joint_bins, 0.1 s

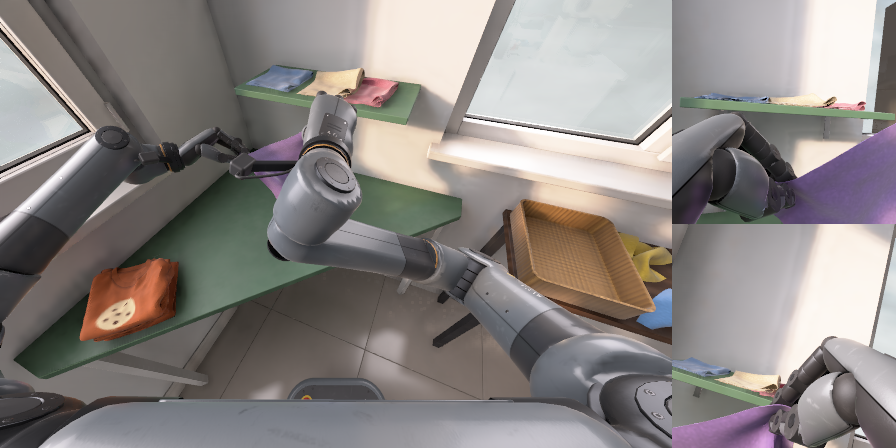R joints 49 17 -54 126 -31 -104 80, 510 32 1194, 76 17 -63, 64 -33 69, 0, tips 16 39 124, 24 50 125, 6 52 126, -13 48 121. L joints 21 68 -10 100 128 -42 -11, 611 229 1071, 7 -82 -57, -86 24 -46, 0, tips 14 -43 123, 24 -53 126, 6 -54 126, -13 -47 121. Torso joints 649. Base. Head 0 50. Camera 127 0 1399, 64 0 -77, 0 -100 0

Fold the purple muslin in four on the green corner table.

124 129 123 131 123 128 132 0 128 128 128 128 128 128 128 128 128 128 128 128 134 127 127 125 124 122 123 0 128 128 128 128 128 128 128 128 128 128 128 128 128 128 128 128 128 128
